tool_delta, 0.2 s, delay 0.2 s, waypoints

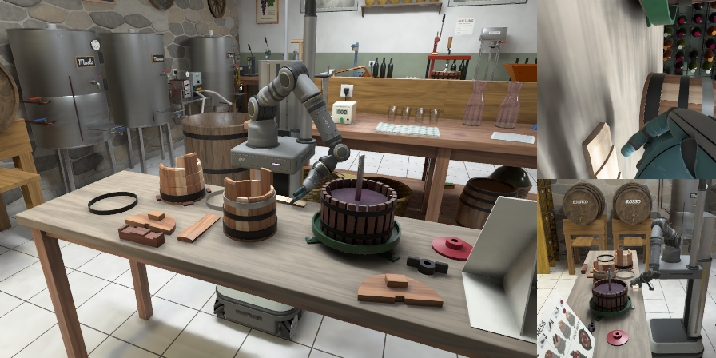R 94 491 1090, -60 75 29, -43 0 -90, 27, tips 13 12 104, 13 67 106, 6 36 62. Base. Camera 514, 0 36 93, 100 0 0

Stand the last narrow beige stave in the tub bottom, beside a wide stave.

R506500508499500499503t500498500i500503500m500500500
